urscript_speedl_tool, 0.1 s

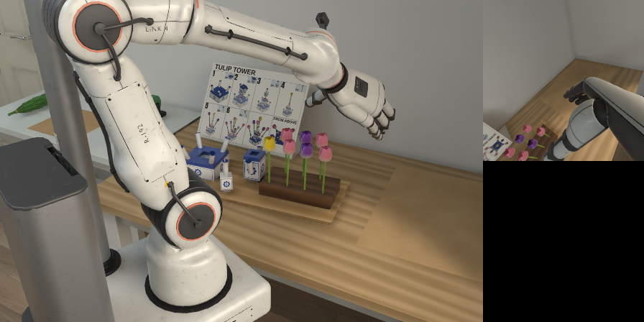R 234 450 1055, -10 68 72, 98 21 -6, 136, tips 21 -15 175, 30 148 177, 6 149 178, -18 150 173, -40 147 146. Base. Camera 850, -1 49 87, 100 2 0

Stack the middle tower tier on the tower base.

speedl(in_tool([0.002, -0.009, 0.003, 0.00, 0.00, 0.00]), a=5)
rq_move(0)
set_thumb([0.000, 0.000, 0.000])
set_index([0.000, 0.000, 0.000])
set_middle([0.000, 0.000, 0.000])
set_ring([0.000, 0.000, 0.000])
set_little([0.000, 0.000, 0.000])
set_base([-0.058, 0.251, 0.00])
